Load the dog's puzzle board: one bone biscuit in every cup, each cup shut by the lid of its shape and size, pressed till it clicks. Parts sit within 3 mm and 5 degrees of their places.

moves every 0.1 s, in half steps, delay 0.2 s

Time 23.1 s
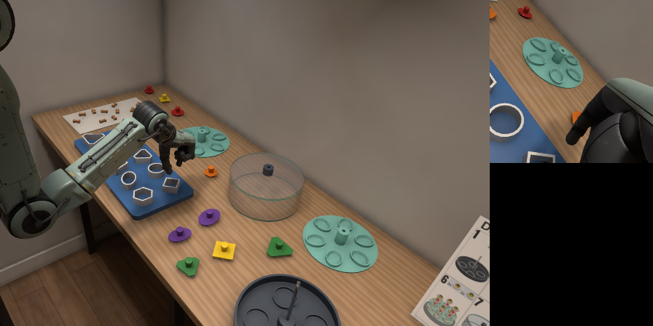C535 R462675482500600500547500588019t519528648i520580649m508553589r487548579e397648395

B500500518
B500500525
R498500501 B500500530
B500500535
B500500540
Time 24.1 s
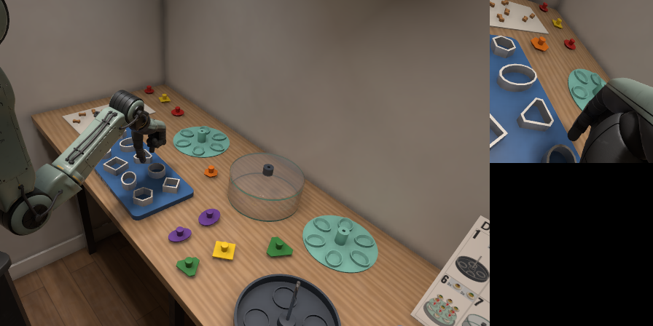C535 R435675497500600500526500597023t519527649i520586650m508553589r487548580e392648397

B500500563
B500500565
B500500567
B500500569
B500500569
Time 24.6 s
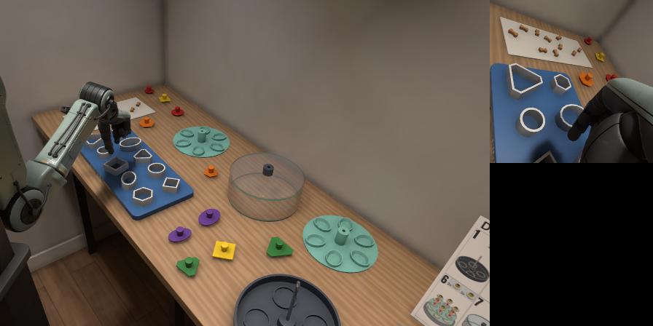C535 R405675505500600500502500600023t519527649i520586650m508553589r487548580e388648397

B500500569
B500500568
B500500567
B500500566
B500500565
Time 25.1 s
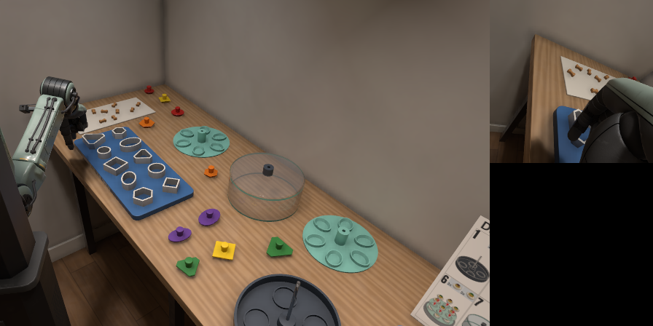C535 R371675506500600500476500597023t519527649i520586650m508553589r487548580e382648397

B500500562
B500500559
B500500555
B500500551
B500500547
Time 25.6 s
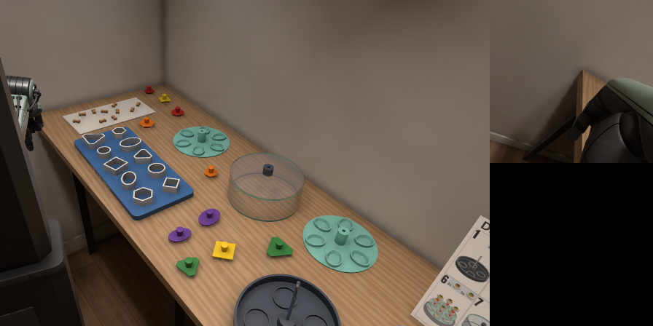C535 R341675498500600500453500589023t519527649i520586650m508553589r487548580e377648395

B500500542
B500500537
B500500532
B500500527
B500500521
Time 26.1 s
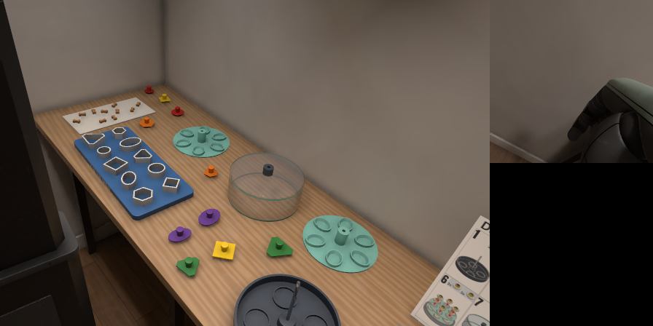C535 R321675489500600500440500580023t519527649i520586650m508553589r487548580e374648394

R503500500 B500500515
B500500509
R502500501 B501500503
B506500496
B515500488
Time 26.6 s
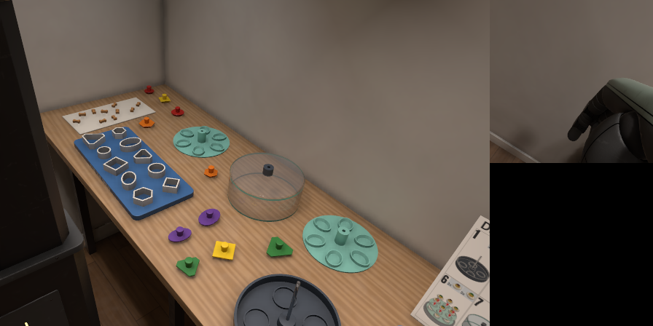C535 R315675485500600500435500576023t519527649i520586650m508553589r487548580e373648392

B525500480
B534499473
R498502506 B543499466
B550498463
B554498459
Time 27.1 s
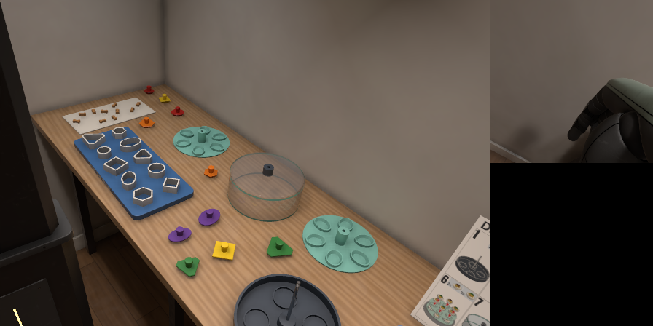C535 R315675499500600500440500580023t519527649i520586650m508553589r487548580e368648401

B557498457
B559498456
B559497455
B556497457
B553498462
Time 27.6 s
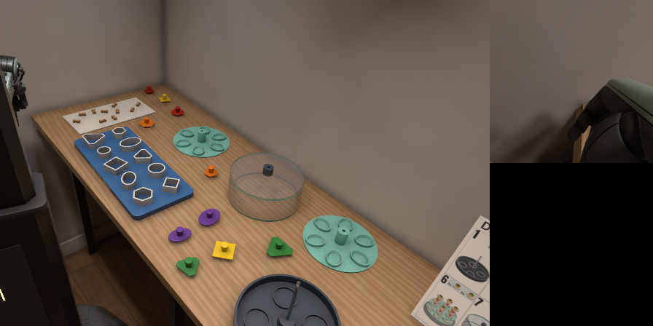C535 R317675534500600500454500589023t519527649i520586650m508553589r487548580e354648428

B548498466
B540498469
B532499476
B523499485
R499498496 B513499491
